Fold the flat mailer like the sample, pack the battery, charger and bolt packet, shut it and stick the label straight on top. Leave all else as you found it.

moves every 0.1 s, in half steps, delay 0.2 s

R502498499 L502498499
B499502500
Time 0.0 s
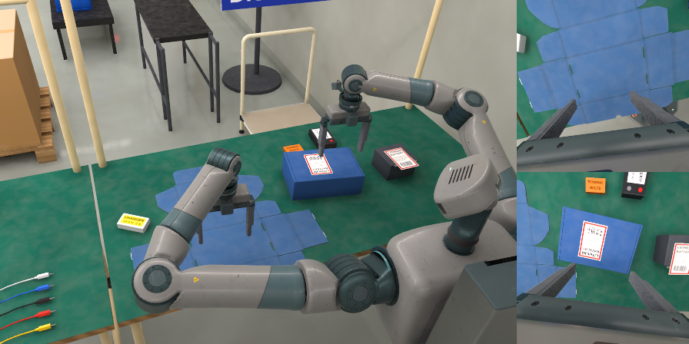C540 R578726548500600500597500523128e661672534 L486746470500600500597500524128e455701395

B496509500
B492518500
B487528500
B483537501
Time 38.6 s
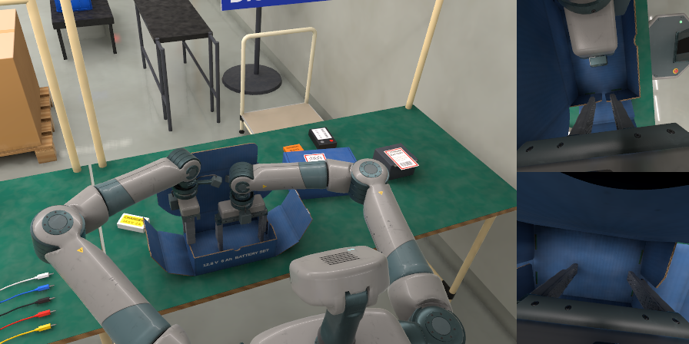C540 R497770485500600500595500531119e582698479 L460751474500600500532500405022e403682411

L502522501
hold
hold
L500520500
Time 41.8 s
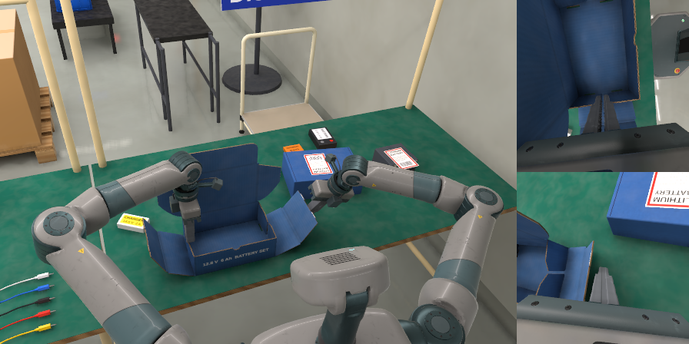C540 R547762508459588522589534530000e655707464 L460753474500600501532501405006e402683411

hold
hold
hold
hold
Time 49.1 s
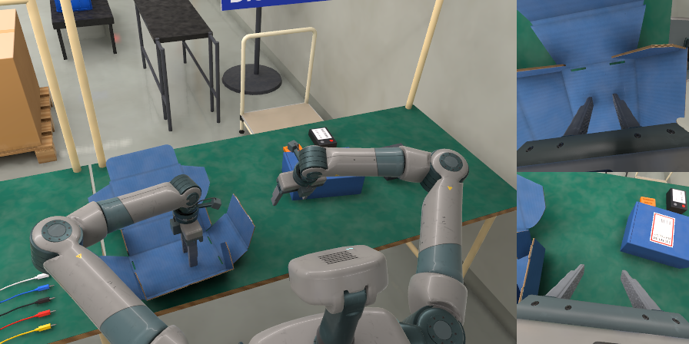C540 R534740506488591540595499531088e627683473 L461769471500600500542500409052e400690411

R544448483456500486516 L591510538501508498500
R544448483456500486500 L590510540501508498500
R544450485456500486500 L590510540501508498500e572506562
R532462488468500489500 L592510541501508498500e573504558
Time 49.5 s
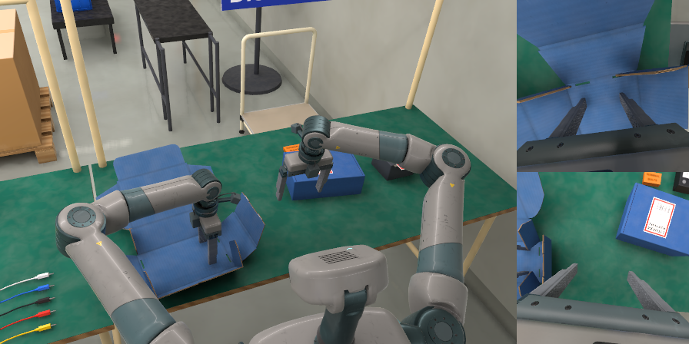C540 R542731504496599514595499531120e626678471 L475769478499600500538500408080e412690424

R519476493 L592510541501508498500
L592510541501510498500
L587510539501508498500
L565510527
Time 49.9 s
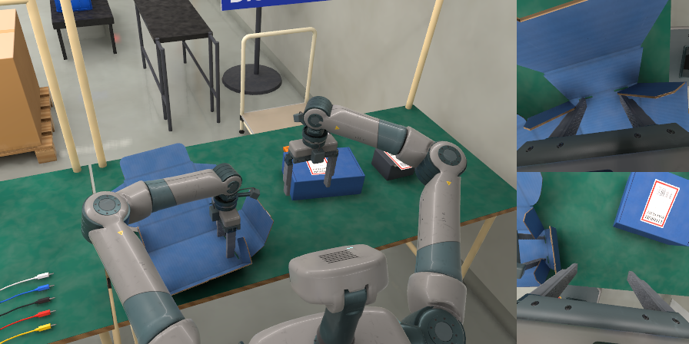C540 R546726503501600500595499531120e623676472 L489769484499600500534500406080e424689433

L539510515501504498500
hold
hold
hold
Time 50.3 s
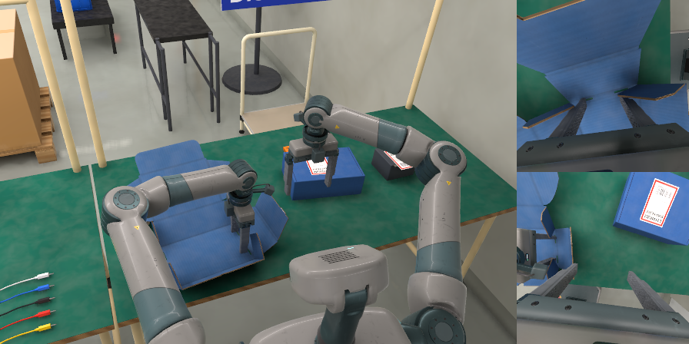C540 R546726503501600500595499531120e623676472 L496769488499600500532500405080e430690437

hold
L476480497501492498511
R493500496 L445452495501482498521e463474471
R457500482500498500500 L412430494502478501500e441462452
R413500463500494500500 L393420490502480501510e433460444
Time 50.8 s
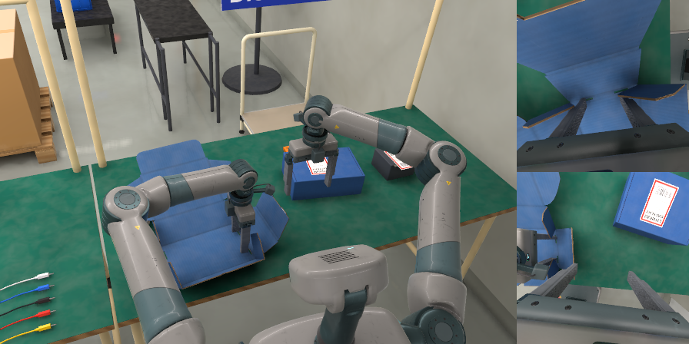C540 R546726503501600500595499531120e623676472 L496769488500600500532500405081e430690437

R377500451500492500500 L380432491504488501500e429472441
R361504446500492500500 L373444493504494501509e429482441
R358506445500492500500 L370452497e432488439
R358506443500492500500 L370456497505498504507
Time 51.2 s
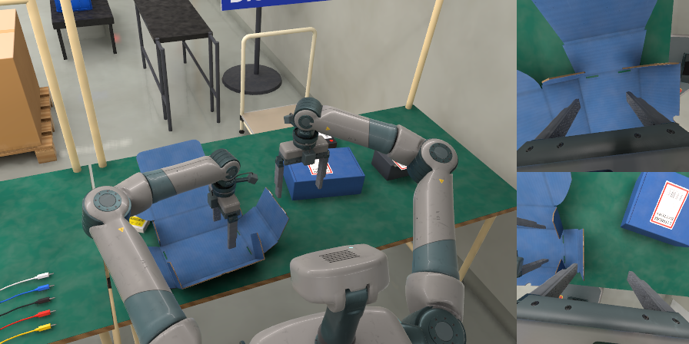C540 R534727498501600500594499534120e611675473 L479758487500600501542501409120e417683426

R360504444502492501500 L373460493
R360504444502492501500e369494492 L375466486
R359506446501492502500e365496487 L384480476
R361514446499492502500e368502481 L396492464
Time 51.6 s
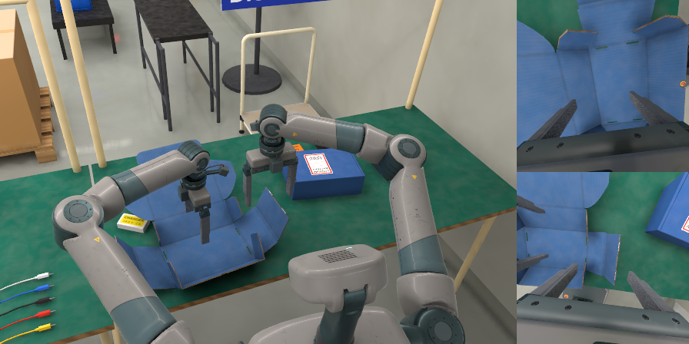C540 R514728491502600500593499537120e596674474 L461752487499600503543504410127e409682418

R377538451499492502500 L406504457
R398570457 L417508454
R430604470 L441508465498500499500
R458628480 L469504479
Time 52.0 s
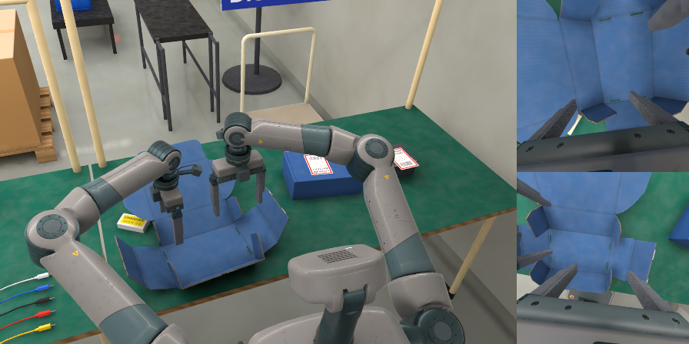C540 R490731482502600500591498542120e571675471 L442750482499600504543504410127e397684405

R477642487
R486644490
R490634491
R491618493e487566511
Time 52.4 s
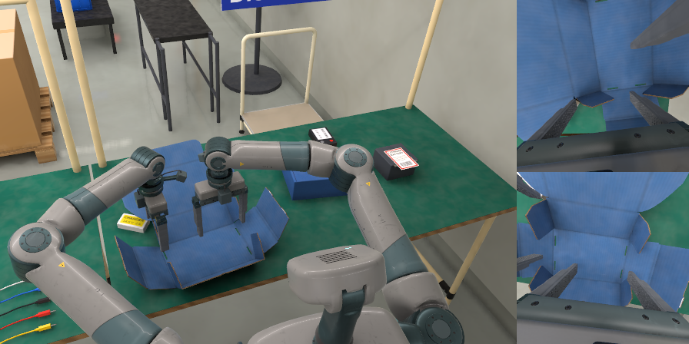C540 R482751479501600500591499542120e566686473 L436751478499600503543503410127e394685402

R495592495
R499568498
R501540498
hold
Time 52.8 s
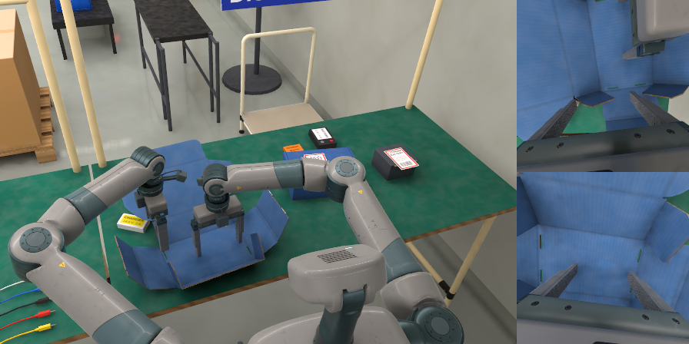C540 R481769478501600500590499543120e565695475 L436751478499600503543503410127e394685402

R502526499
hold
hold
hold
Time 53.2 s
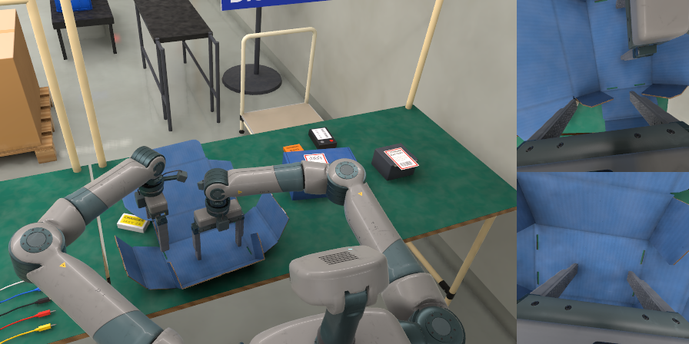C540 R481770478500600501590500543119e565695475 L436751478499600503543503410127e395686402

L508494486
L517488469496500499500e498488491
R502526499501498498500 L526476451491500495500e499482489
L530466440483500493500
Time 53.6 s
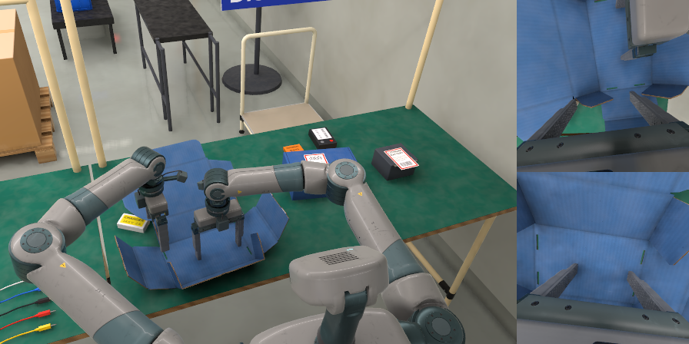C540 R481770478500600500590500543119e565695475 L437751476499600503543503410127e394685402

L534464431474500489500
L535468429471500486500
L535480429467500484500
L534490433469500485500
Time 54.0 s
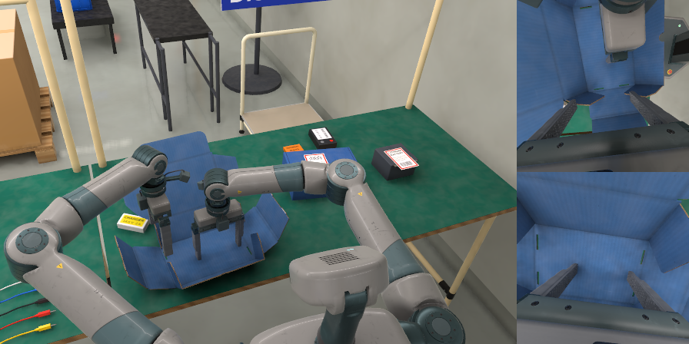C540 R481770478500600500590500543119e565695475 L441746468503600494543494410127e394683400

L531506436476500489500e496508499
L529518442e492508492
L520528458504500501500e485506479
L510532478518500509500e483502472
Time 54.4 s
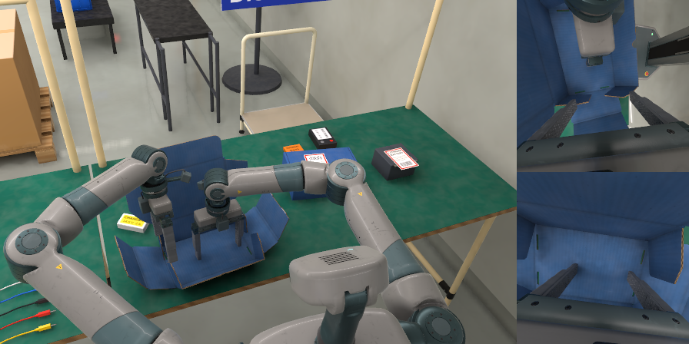C540 R481770478500600500590500543119e565695475 L447745456510597479542477412127e393683400

L500522500522500510500
L494510513518502509500
L489500524515500506500
L484494533513500506500
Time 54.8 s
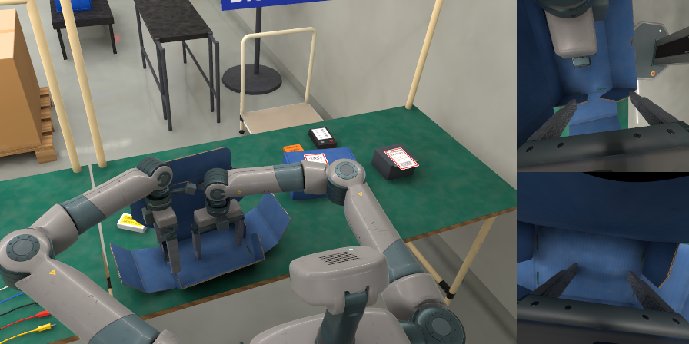C540 R481770478500600501590500543119e565695475 L448748454505599490543489410126e391683395

L483496537513500506500
L483498539513500506500
L487506530511500505500
L493516519507500504487
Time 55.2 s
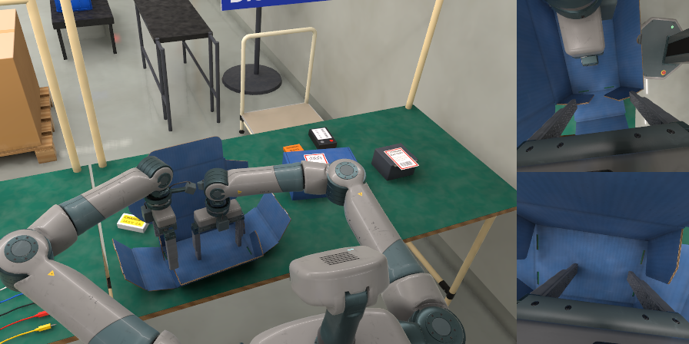C540 R481770478500600500590500543119e565695475 L445747459502600497543497410127e391683395

L498522508
L497526503501500502471
L498526501
L498520501502500501475
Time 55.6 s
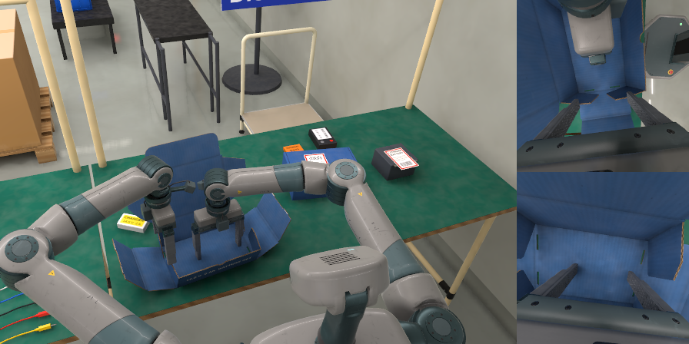C540 R481770478500600501590500543119e565695475 L444748461500600500543500410099e391683395

L496522499
L496512501500500500473
L496514499500500500500
L495510503500500500477
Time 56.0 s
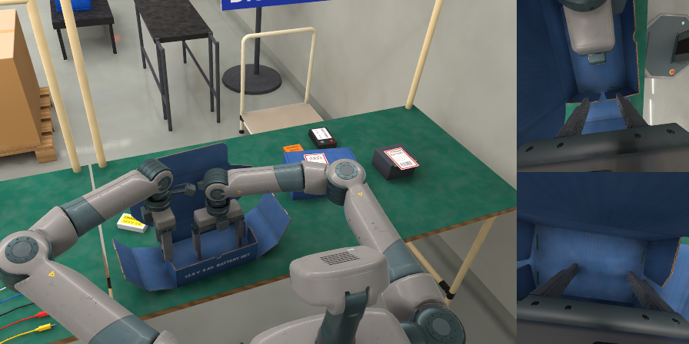C540 R481770478500600500590500543119e565695475 L444750461500600500543500410050e391684395

L498512501
L499510502
L505510505
L512510508
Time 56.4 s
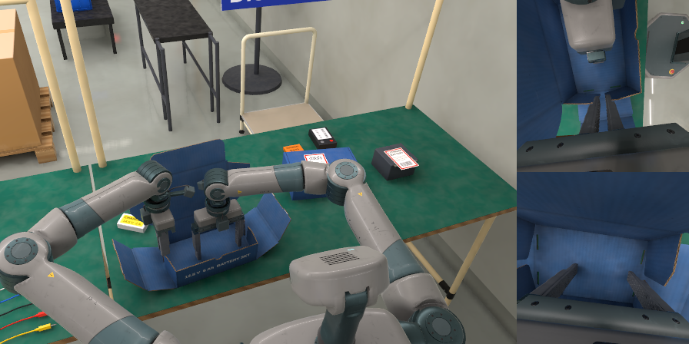C540 R481770478500600500590500543119e565695475 L443751461500600500543500410014e390685395

L518510511
L520512512
L514520508
L507528506
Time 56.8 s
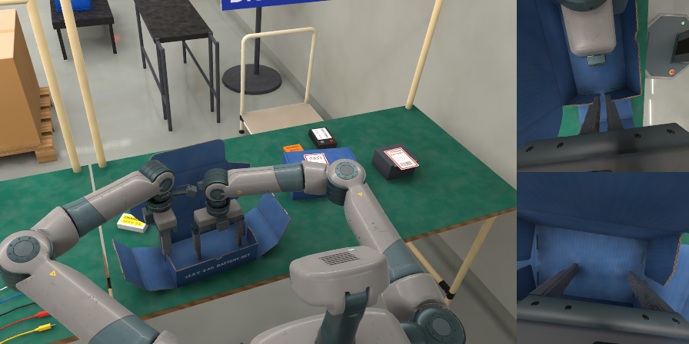C540 R481770478500600501590500543119e565695475 L446751462500600500543500410013e391684397

L501534502
R502526499 L499538502500500500500e499510504
hold
hold
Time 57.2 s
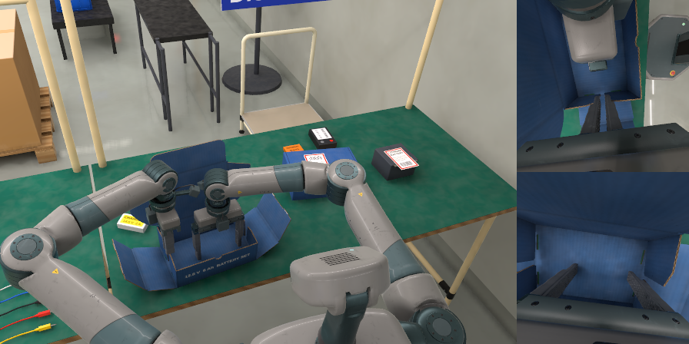C540 R481770478500600501590500543119e565695475 L447752463500600500543500410011e392685398

L498534501498500499503
L498534501498500499503
L498534501498500499503
L498532501498500499503
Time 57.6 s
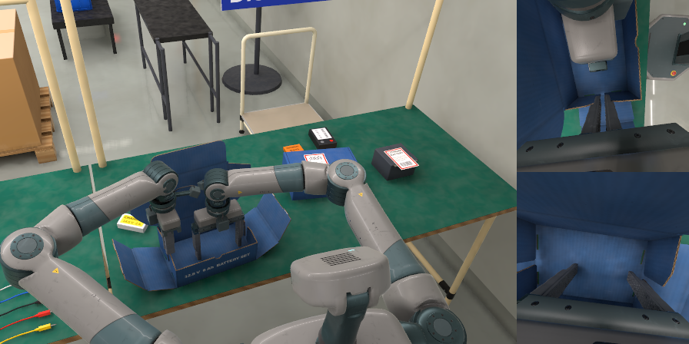C540 R481770478500600501590500543119e565695475 L447752463500600501543501410009e392684398

hold
hold
R505482497
R505436495499498498474
R508390494
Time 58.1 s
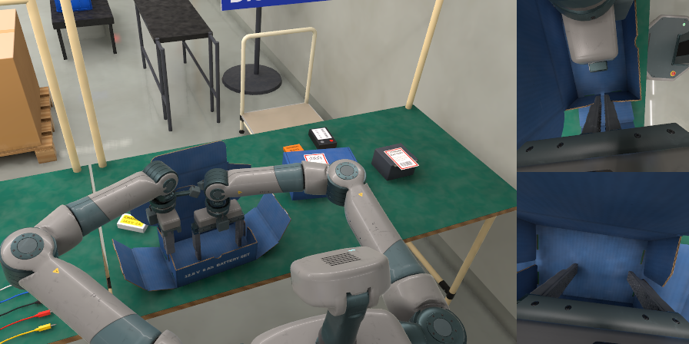C540 R481770478500600501590500543119e565695475 L447752463500600500543500410008e392684398

R505354497501500498467
R505348497
R508352502502500501475
R525364515505500504500
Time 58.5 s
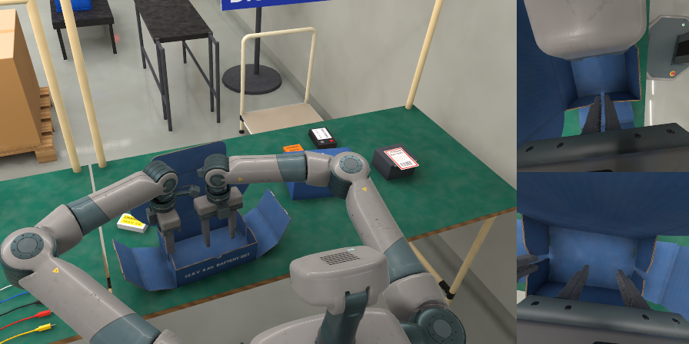C540 R482754477501600500590499543067e566688474 L447752463501600500543500410008e392684398

R550382531508500508490e562432493
R579414551511502513500 L496532499499500502500
R602448564514502516491
R617476572515502519500
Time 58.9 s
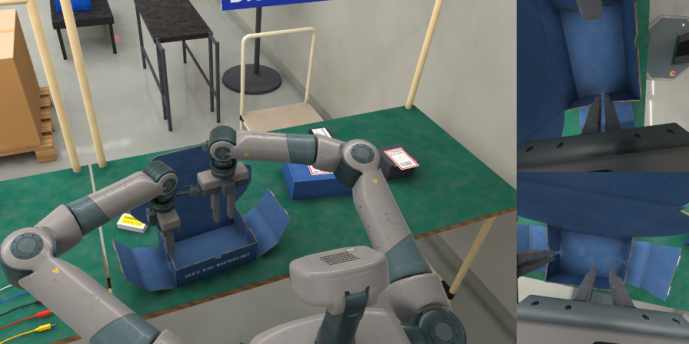C540 R486733480498600503590500543031e569676471 L447752463501600500543500410008e392684398

R622492576517500519491
R622498576517500519500
R622500576517502519494
R622500576517502521500e662532494
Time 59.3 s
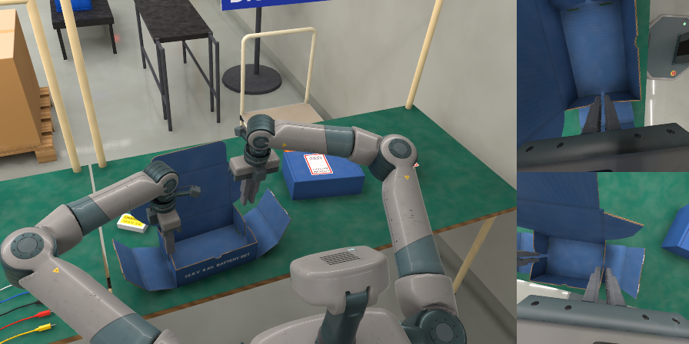C540 R506728492487598513590507543013e598675474 L447752463500600501543501410008e392684398

R620506576517502521495e658538486
R600536564511502526500e647560486
R576574548503502528500e630584489
R546610530494502529500
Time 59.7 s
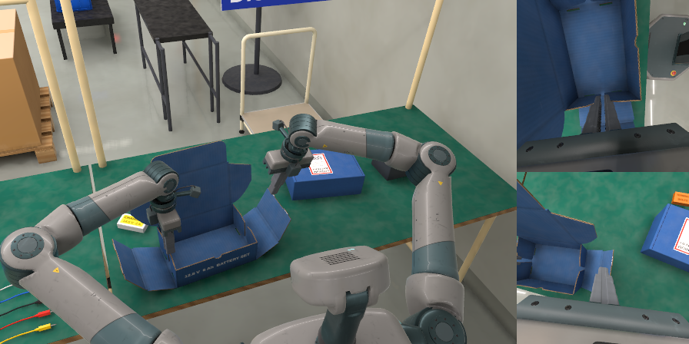C540 R522729503476595521590513543000e617678474 L447752463500600501543501410008e392684398

R519628514489500532500
R482630491486500534500
R455618477484500535500
R453582476489500526500
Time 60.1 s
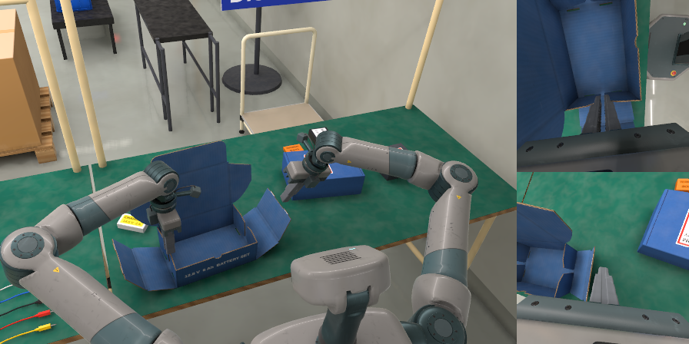C540 R530747507459589518586531541000e638697472 L447752463500600501543501410008e392684398

hold
hold
hold
hold
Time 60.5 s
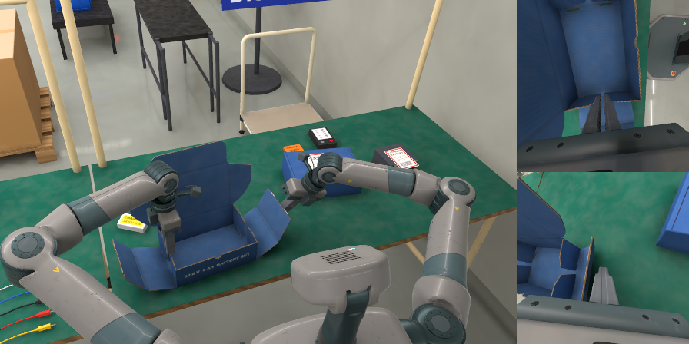C540 R524757505449585514582542539000e639706473 L447752463500600501543501410008e392684398

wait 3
R494502500
R493502502
hold
hold
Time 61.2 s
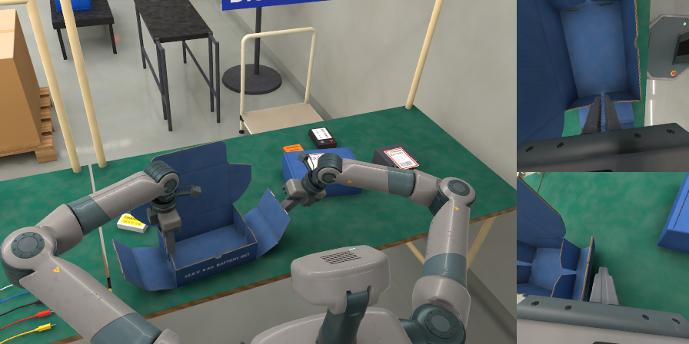C540 R524758504449585514582542539000e639707473 L447752463500600501543501410008e392684398

hold
R479486502498500506510
R461472506497502512526
R452464509497502518500
R452466509496504520520e488504505
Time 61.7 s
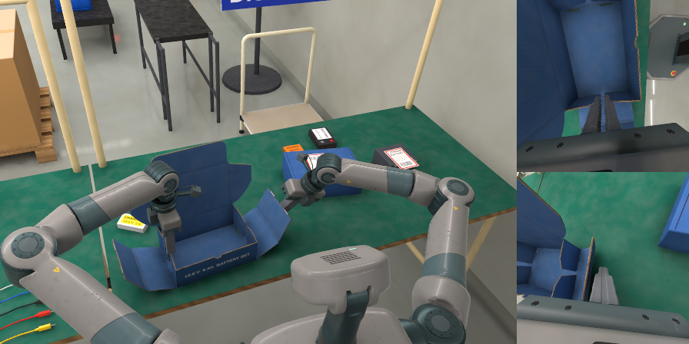C540 R523757505449585514581543539002e639707473 L447752463500600501543501410008e392684398

R448472506496504522500e488508505
R440476500495504524507
R429482493495504524500
R425486485496502520500
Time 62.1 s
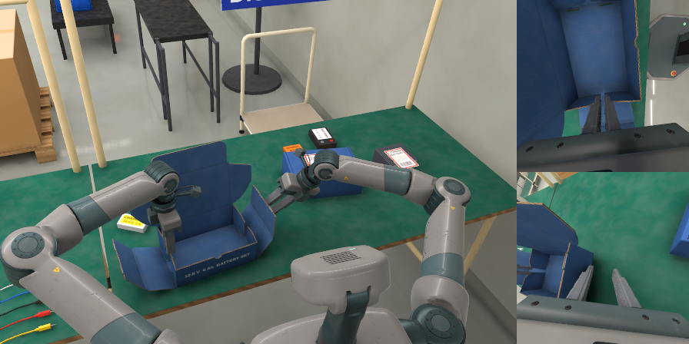C540 R515752506440579513577553537054e636708474 L447752463500600501543501410008e392684398

R443490488498502514500
R465496492
hold
hold
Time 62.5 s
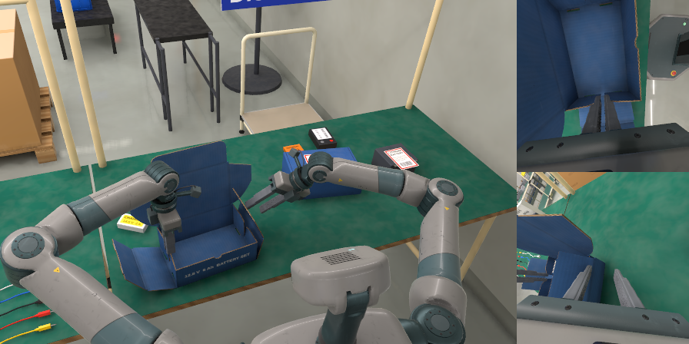C540 R506750505433573512572560535053e632710475 L447752463500600501543501410008e392684398

hold
hold
R470494489503504503500
R443488480507508506500
R427488473510510507500
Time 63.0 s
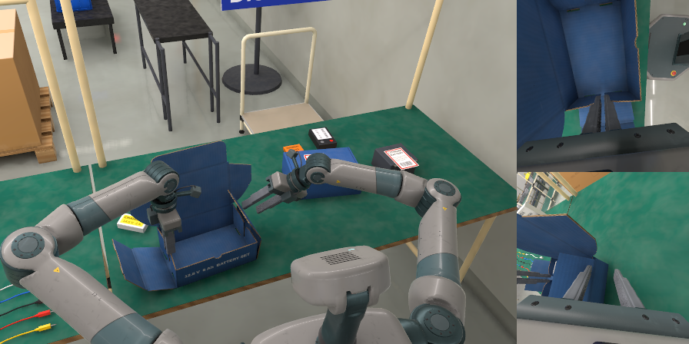C540 R504749504431572513571562535053e631710476 L447752463500600501543501410008e392684398

R430490474515512504500
R446494478523512494500
R461500485528512483504
R474506490532512474500e430448511
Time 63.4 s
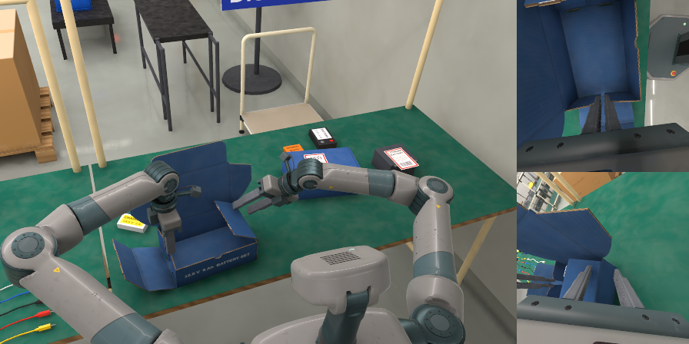C540 R496748501430569519571562534053e626709477 L447752463500600501543501410009e392684398

R481512495534510468500
R486520498536510467500
R490524499537508465500
R491528502536508467500
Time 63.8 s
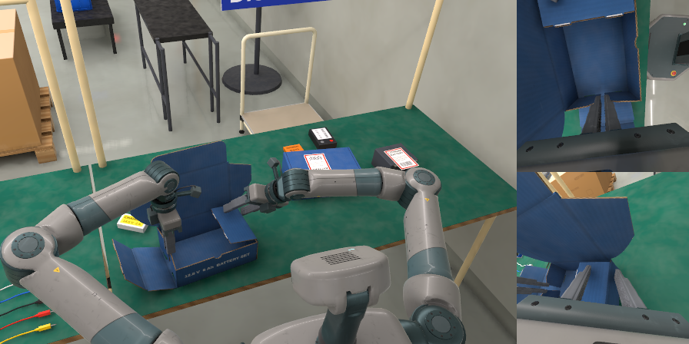C540 R491748499441572536580546539057e613701480 L447752463500600501543501410009e392684398

R495530503536506467500
R499530504538504467500
R502530507538504467492
R504530507536504475500
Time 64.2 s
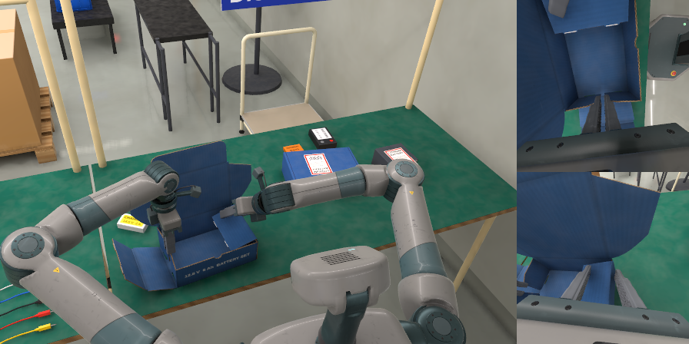C540 R489752499454573551587526542057e603697480 L447752463500600501543501410008e392684398

R506530508530502482491
R508532508525502493500
R508534508517500499490
R512532510510500501500
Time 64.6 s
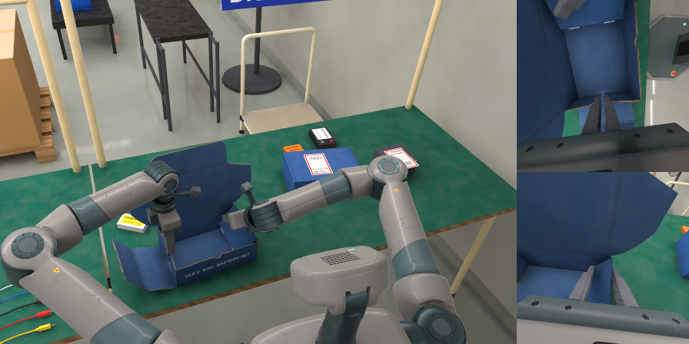C540 R490756500466566567590503544041e592696480 L447752463500600501543501410008e392684398

R510530509504500501489
R510524509500500500500
R503520505498500499490
R507514506498500499487
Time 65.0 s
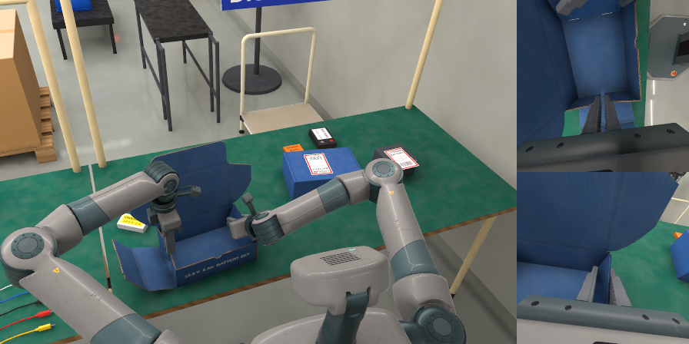C540 R492759501466561572590500543023e592698480 L447752463500600501543501410008e392684398

R505510505
R503508505
hold
hold
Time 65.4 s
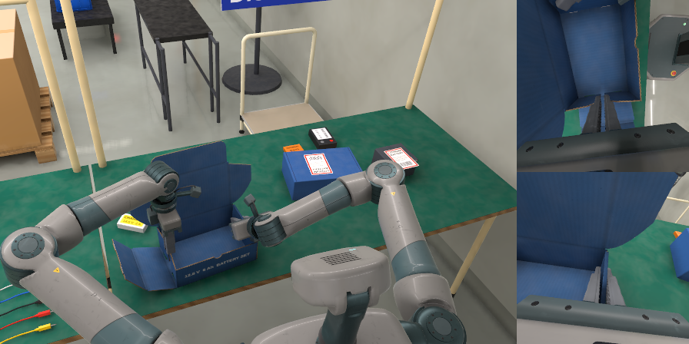C540 R493761502465561572590500544011e594699480 L447752463500600501543501410008e392684398

hold
hold
hold
hold
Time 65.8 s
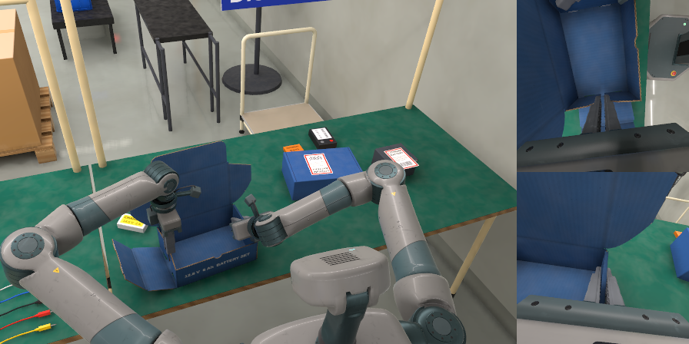C540 R493761502465561572590500544010e594700481 L447752463500600501543501410008e392684398

hold
hold
hold
hold
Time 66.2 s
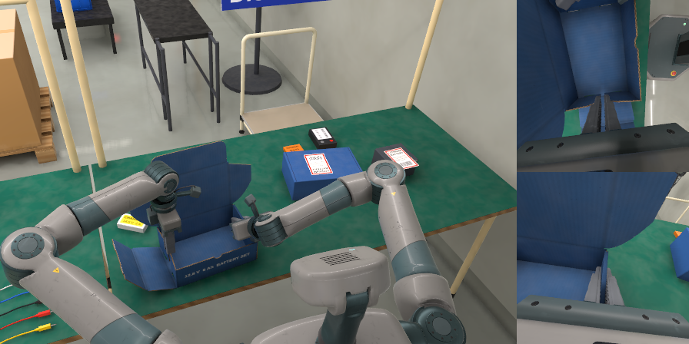C540 R493761502465561572590500544009e594700481 L447752463500600501543501410008e392684398

hold
hold
R501518502500500500500
R501528502
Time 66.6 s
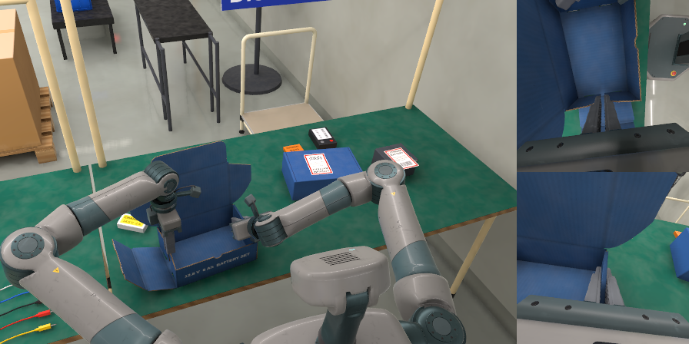C540 R493761502465561572590500543009e594700481 L447752463500600501543501410008e392684398

R501540502502500501500
R499544502503500503500 L496530501
R502550501503500503500 L496524501
R502556501 L498510501498500499505
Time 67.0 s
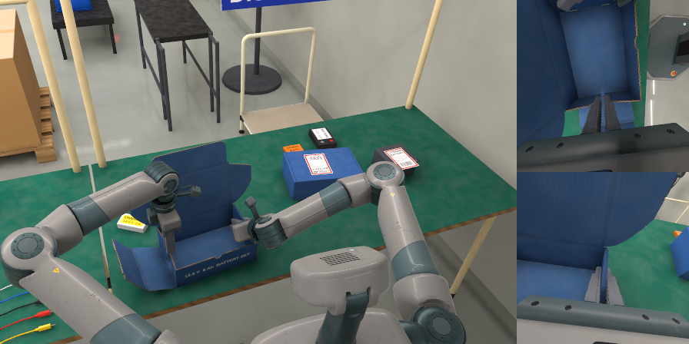C540 R493763502465559573590500543009e594701481 L447752463500600501543501410008e392684398

R501552502505498504500 L495472503498498499504
L493428502500498500503
L487394501502490499500e505454481
R500540506 L483378495505482497496e502448469
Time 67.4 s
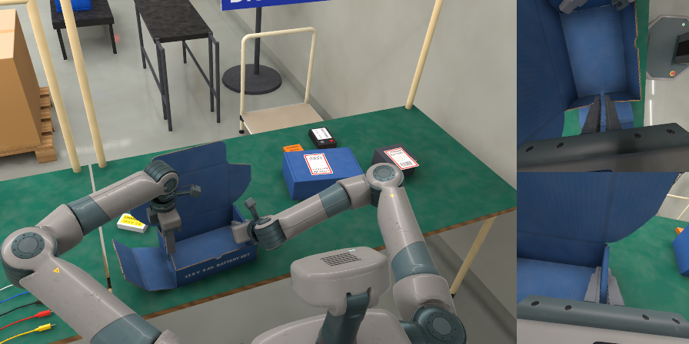C540 R494765502466562570590500543010e594702481 L447751463500600500544500410012e392683398

R500540506515500506500 L474402490505470495500e493458459
L466434488508460494500
L462462487508454492500
R502538507 L460480487508452492500
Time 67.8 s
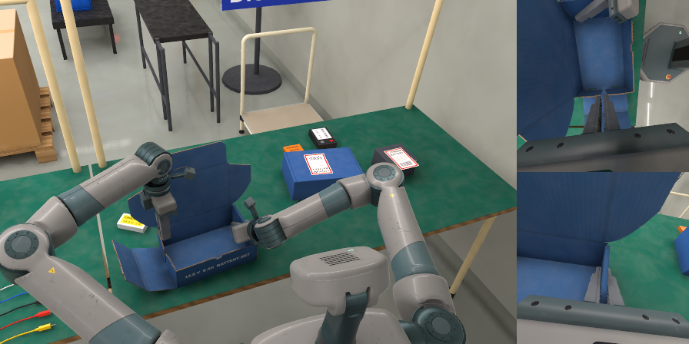C540 R493765502466563570590500544010e594702481 L445735462501600502550501414006e393677394

R502528507 L460490489509450490500
R502516507 L460496489508450492500
R502502507 L460496489510450493500
R502490509 L460496487510452493504
